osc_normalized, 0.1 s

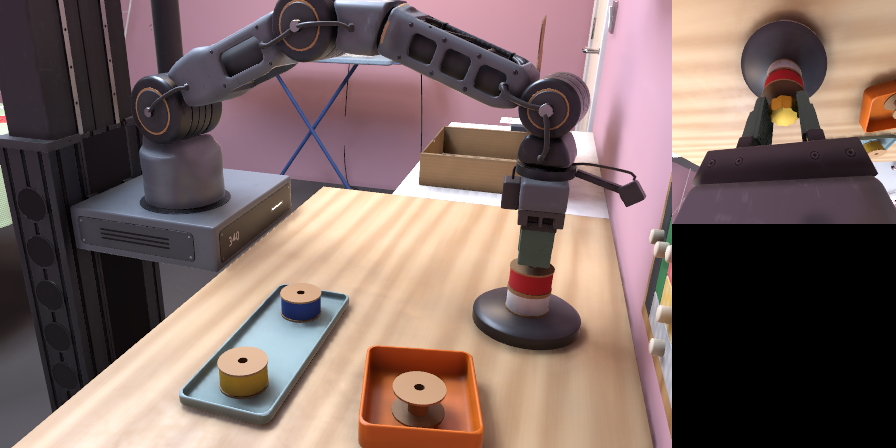R 658 -114 107, 0 0 -100, 6 -100 0, 32. Base. Camera 656 -873 426, -31 88 -37, 94 34 0

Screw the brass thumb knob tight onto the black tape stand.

[0.000, 0.000, 0.000, 0.000, 0.000, 0.000, 0.08, 0.000, 0.000, 0.000]
